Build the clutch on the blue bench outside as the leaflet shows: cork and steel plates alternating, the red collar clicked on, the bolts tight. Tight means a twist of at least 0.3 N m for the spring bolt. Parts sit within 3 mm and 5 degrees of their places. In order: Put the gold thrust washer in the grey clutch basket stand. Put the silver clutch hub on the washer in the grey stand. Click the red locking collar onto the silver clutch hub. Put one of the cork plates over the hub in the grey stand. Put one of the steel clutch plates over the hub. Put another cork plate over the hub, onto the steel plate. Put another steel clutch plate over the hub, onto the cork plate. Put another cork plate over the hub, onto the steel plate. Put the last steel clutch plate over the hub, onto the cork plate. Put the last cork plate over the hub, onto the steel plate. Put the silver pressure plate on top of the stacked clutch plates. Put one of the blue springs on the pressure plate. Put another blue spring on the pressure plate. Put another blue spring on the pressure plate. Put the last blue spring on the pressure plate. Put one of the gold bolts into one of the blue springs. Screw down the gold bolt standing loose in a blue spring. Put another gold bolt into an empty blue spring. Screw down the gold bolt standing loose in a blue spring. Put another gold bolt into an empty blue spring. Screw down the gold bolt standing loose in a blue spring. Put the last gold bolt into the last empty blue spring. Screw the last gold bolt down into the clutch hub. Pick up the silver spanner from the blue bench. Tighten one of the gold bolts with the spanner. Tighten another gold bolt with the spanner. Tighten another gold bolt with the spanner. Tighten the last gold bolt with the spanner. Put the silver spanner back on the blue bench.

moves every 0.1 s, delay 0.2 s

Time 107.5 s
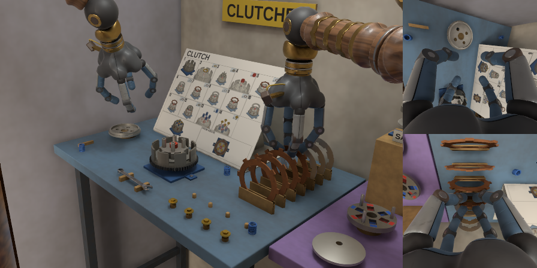C522 R558598465500600500505500600025t500478678i522500677m500522677r478500677e580525363 L453587532514588545488457589078t500548679i548500679m500451679r451500679e366456479

Rt500505500i494500500m500495500r506500500 Lt500517500i518500500m500483500r483500500
Rt500505500i494500500m500495500r506500500 Lt500514500i515500500m500485500r485500500
Rt500505500i494500500m500495500r506500500
Rt500505500i494500499m500494500r506500499
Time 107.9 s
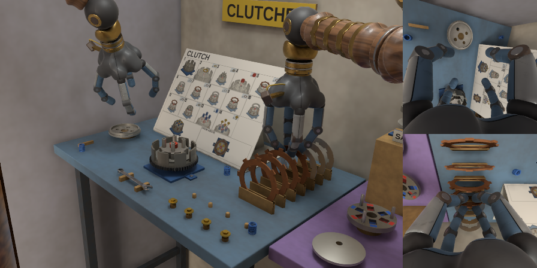C522 R558598465500600500505500600016t500483679i518500679m500519679r482500679e580525363 L453587532514588545488457589113t500567679i566500679m500434679r434500679e366456479

Rt500505500i493500499m500494500r502500499
R500500499t500500499i499500499m500496499
Rt500513491i480500487m500480487r522499487
Rt500526481i463500471m501464471r539499471
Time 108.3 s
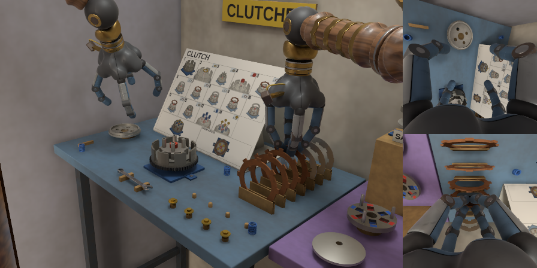C522 R558598465500600500505500600007t500487680i513500680m499515680r485501680e580525363 L453587532514588545488457589126t500572679i572500679m500427679r428500679e366456479

Rt500534473i454501457m501455458r548499457
R500496498t500533475i455501459m501457461r546499459 L502498497499498500500
R500490498t500532475r545498459 L505496493497496500500
R501481498e505491504 L511493486493492500500
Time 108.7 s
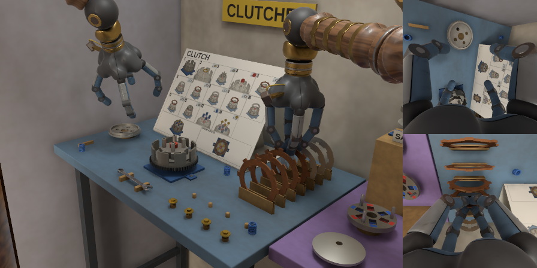C522 R557598465500600500505500600002t500490677i510499677m499511677r489501678e580525363 L453587532514588545487457589126t500572679i572500679m500427679r427500679e366456479

R500474498t500531476e507488504 L518491479488487500500
R496471498503497501500e508492499 L526488472483483500500
R491472498508492502500e509499489 L531486466480479500500
R482477497514488500500e508507479 L533485463478477500500
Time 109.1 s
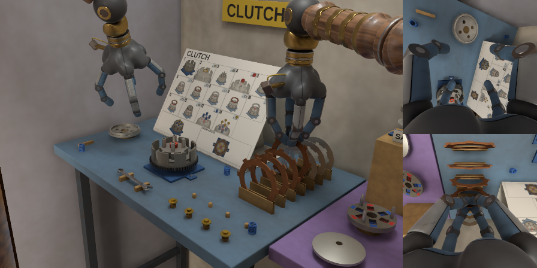C522 R557590465500600501504499600001t500490677i510500677m499511677r489501678e583522362 L458584525509594534473469591126t500572679i572500679m500427679r427500679e374453482

R469484497520485498500e504515472 L533484462477477500500
R457492496524483495500e500521468 L532485461476477500500
R450497497527482493500 L532486462476477500500
R447500497528481492500i456501460m502457461r545496460 L530487465478478500500
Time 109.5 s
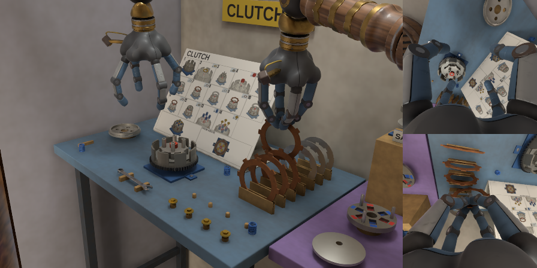C522 R544581466501595530481471594001t500490677i510500677m499511677r489501678e585527350 L473578507502600500439501579126t500573679i572500679m500427679r427500679e384454484

R447502497528481491500e493515480 L526489469481480500500e515519502
R446503497528481491500e488524467 L521491475485485500500e512515502
R447504497529481492500e480530463 L514494484490490499500e508512501
R447504498530482492500e480527466 L507496490494495499500e504509500
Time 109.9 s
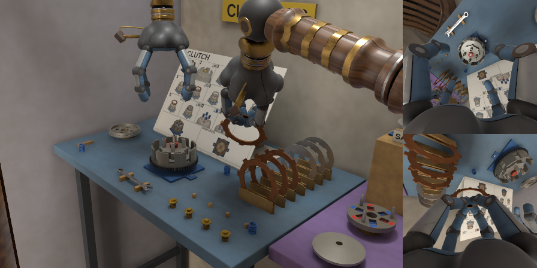C522 R521580467499576566451442566001t500490677i510499677m499511677r489501678e581538336 L484573493505596473419520556126t500573679i572500679m500427679r427500679e389461485

R448504498529481491500e480522471
R452505500526483491500e478521477
R461506503521486493500e477519486 L500500499500500500500
R473507507514490496500e480515495
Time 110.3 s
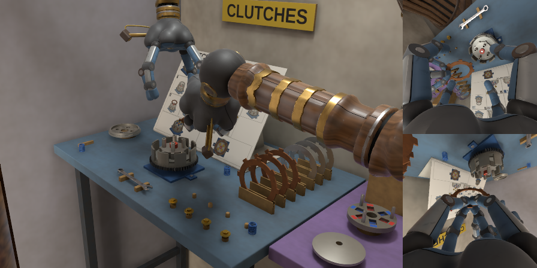C522 R501580468488548587432432528001t500490677i510499677m499511677r489501678e571549323 L486572490507595468417523551126t500573679i572500679m500427679r427500679e390462485

R486507510507495499500e486509503
R495505508i456502460r545495459e492503506 L501499499
R500502503e497500504
Re500500503
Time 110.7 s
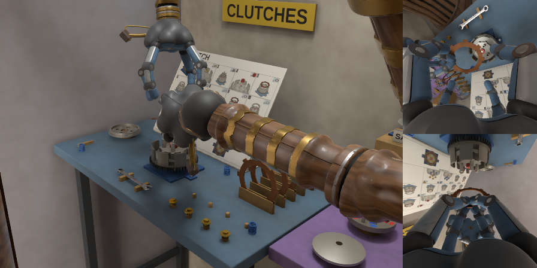C522 R490582472480533592426433507001t500490677i510499677m499511677r489501678e565553323 L486572490507595468417523551126t500573679i572500679m500427679r427500679e390462485

hold
hold
L500504496499499500500
L500509494498499499500
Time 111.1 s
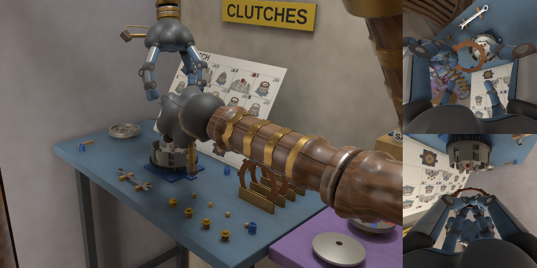C522 R490582473480533592426433508001t500490677i510499677m499511677r489501678e565553323 L486572490507595468417523551126t500573679i572500679m500427679r427500679e390462485

L500511493497499499500
L500510493497499499500
L500513492
Rm503457461r545494459 L501515492
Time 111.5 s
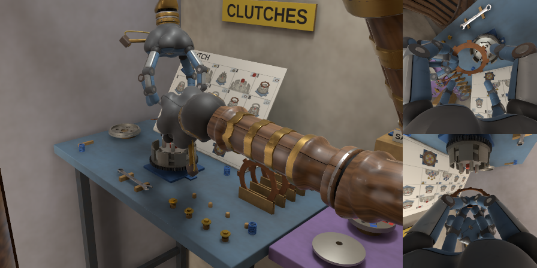C522 R490582473480533592426433508001t500490677i510499677m499511677r489501678e565553323 L486576488508593465416526549126t500573679i572500679m500427679r427500679e389468484

L502514492e507509500
L502511493e506506500
L501506496
hold
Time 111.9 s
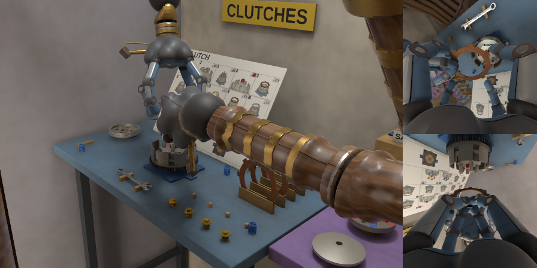C522 R490582473480533592426433508001t500490677i510499677m499511677r489501678e565553323 L487582485509593464416526548126t500573679i572500679m500427679r427500679e390471484

hold
hold
Lt500494500i495500500m500505500r505500500
Rt499531475i456503460r545493459 Lt500489500i489500500m500511500r511500500
Lt500488500i488500500m500512500r512500500
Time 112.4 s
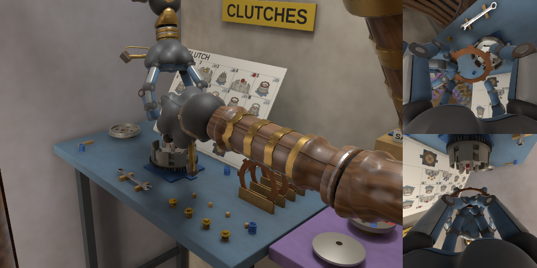C522 R490583473480533592426433508001t500490677i510499677m499511677r489501678e565553323 L487583485509593464416526548124t500571679i572500679m500428679r428500679e390471484

Lt500488500i488500500m500512500r500500499
Lt500496499i494500499m500506499r506500499
Lt500493499i489500498m500512498r512500498
Lt500493498i489500497m500512497r516500498
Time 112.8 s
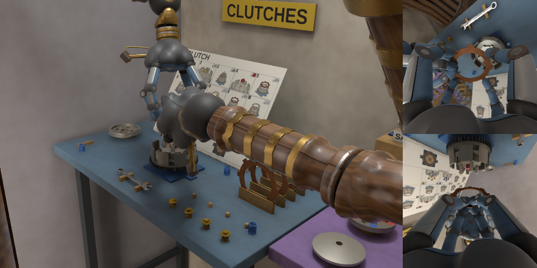C522 R490583473480533592426433508001t500490677i510499677m499511677r489501678e565553323 L487583485509593464416526548098t500558679i559500679m500440679r436500679e390471484

Lt500492499i488500498m500513497r514499498
Lt500492498i487500497m500514497r516499497
Lt500491498i485500497m500516497r517500497
Lt500490497i484500496m500517496r518500496
Rt500517489i475502483m502476483r526496483 Lt500489497i483500496m500518495r520500496
Rt500501500i499500500m500499500r501500500 Lt500488497i481500495m500520495
Rt500499500i501500500m500501500r499500500 Lt500487497i480500495m500521495r522500495
Rt500499499i501500499m500501499r499500499 Lt500486497i479500495m500522495r523499495
Rt500499499i501500499m500501499r499499499 Li478500494m500523494r525499494
Rt500498499i502501499m500501499r498499499 Lt500485496i476500494m500525493r526499494
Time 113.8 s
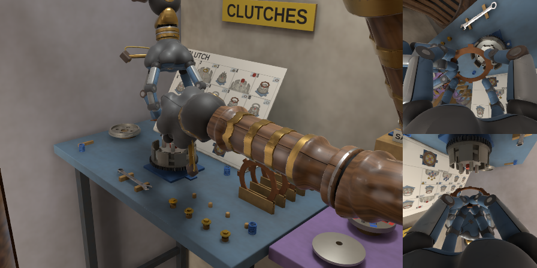C522 R490583472480533592426433508007t500487678i513499678m499514678r487502679e565553323 L487583485509593464416527548097t500557679i559500679m500441679r438501679e390472484

Rt500493500i508501500m501506500r493499500 Lt500484495i475500493r527500493
Rt500491500i510501500r492499500 Lt500483495i474500493m500527492r528500493
Rt500492501i509501501m501506501 Lt500482495i473500492m500528492r530500492
R500500498t500498501i504501501 Lt500481495i471500492m500530491r531500492
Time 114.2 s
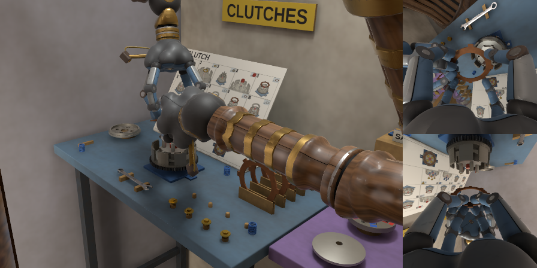C522 R490582473480533592426433508018t500480678i519499677m500518678r481501678e565553323 L487583485509593464416526548097t500557679i559500679m500441679r438500679e390472484

Ri500500501m500502501r499500501 Lt500480494i470500491r532500491
Lt500479494i469500491m500532490r533500491
hold
hold
R501497494
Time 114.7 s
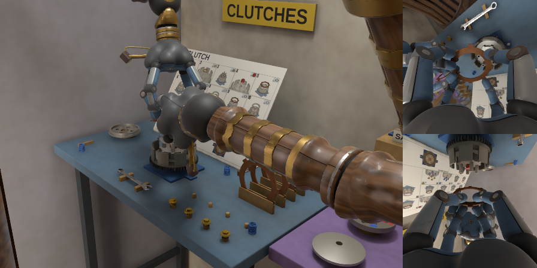C522 R490583472480533592426433508023t500478679i522500679m500521679r478500679e565553323 L487583485509593464416526548097t500557679i559500679m500441679r438500679e390471484

R503495487
R506492479
R508490473
R512491476497502500500 L500502499503502500500
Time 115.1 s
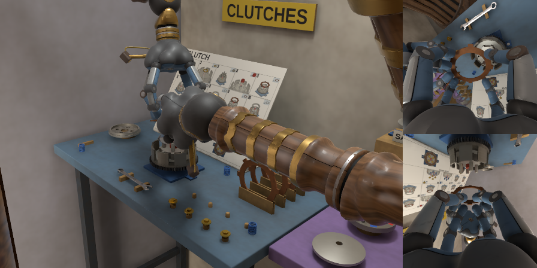C522 R491581468480533592426433508023t500478679i522500679m500521679r478500679e567552319 L487584485509593464416526548097t500557679i559500679m500441679r438500679e390471484

R518494483493505502500 L500506501506505501500
R530499494487510504500 L500513504511508502500
R542503504480515506500 L500519506516511502500
R548505509475518507500 L499522507519513502500e520488503
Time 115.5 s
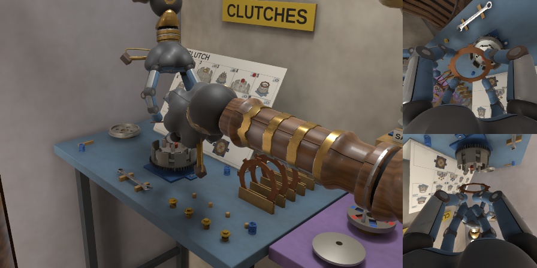C522 R500579460486542590430432521023t500478679i522500679m500521679r478500679e574548315 L486587486505596472420521556097t500557679i559500679m500441679r438500679e393470485

R551506511474519508500 L499521506519512502500e523488503
R552506511473520508500 L499515504514509501500
R553506511473520507500e506482544 L499509501509506501500
R552505512473519507500e506477547
